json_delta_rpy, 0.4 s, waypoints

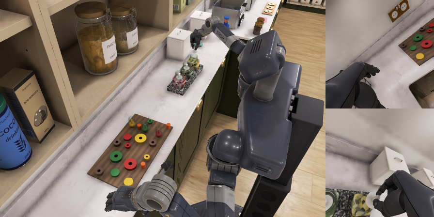R 515 -686 182, 0 0 -100, 88 -48 0, 0, tips 16 36 124, 16 58 125, 7 45 62, -10 43 56, -22 42 50. L 299 456 259, 0 0 -100, -100 0 0, 96, tips 15 12 123, 21 -106 124, 4 -106 125, -13 -107 122, -28 -104 102. Base. Camera 37 760 1047, 32 -66 -68, -90 -44 0

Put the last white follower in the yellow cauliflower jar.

{"right": {"position": {"x": 0.2, "y": 0.1, "z": -5.5}, "rotation": {"roll": -0.3, "pitch": -0.1, "yaw": 0.0}, "thumb": {"thumb_x": 0.8, "thumb_y": 10.2, "thumb_z": -3.4}, "index": {"index_x": 1.1, "index_y": -9.8, "index_z": -3.5}, "middle": {"middle_x": 0.0, "middle_y": 0.1, "middle_z": 0.0}, "ring": {"ring_x": -0.2, "ring_y": 0.3, "ring_z": -0.2}, "little": {"little_x": 0.4, "little_y": 0.0, "little_z": 0.0}}, "left": {"position": {"x": -0.2, "y": 0.3, "z": 0.0}, "rotation": {"roll": -0.1, "pitch": 0.0, "yaw": 0.0}}, "base": {"forward": -0.1, "left": -0.1, "turn_left": 0.0}}
